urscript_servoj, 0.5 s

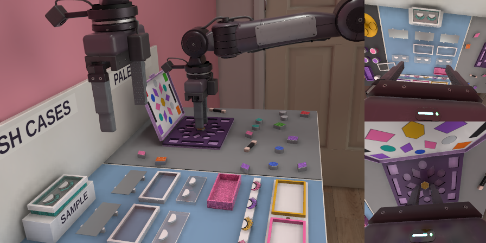R joints 2 0 -2 85 1 -86 3, 462 -213 34, 0 0 -100, -3 -100 0, 28. L joints 93 43 -112 100 -70 -1 146, 470 202 208, 0 0 -100, 0 -100 0, 110. Torso joints 884. Base. Camera 212 715 391, 29 -89 -35, -96 -29 -7
servoj([0.0311, 0.0002, -0.0347, 1.4799, 0.0132, -1.5059, 0.0513]) # right
rq_move(191) # right
servoj([1.6293, 0.7473, -1.9549, 1.7438, -1.2225, -0.0164, 2.5565]) # left
rq_move(0) # left
set_torso([0.884])
set_base([0.000, 0.000, 0.0000])

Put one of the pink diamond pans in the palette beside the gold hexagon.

servoj([-0.3029, 0.0195, -0.1123, 1.8076, 0.2454, -1.5008, 0.3264]) # right
servoj([1.6284, 0.7450, -1.9552, 1.7392, -1.2220, -0.0150, 2.5545]) # left
set_base([0.000, 0.000, 0.0002])
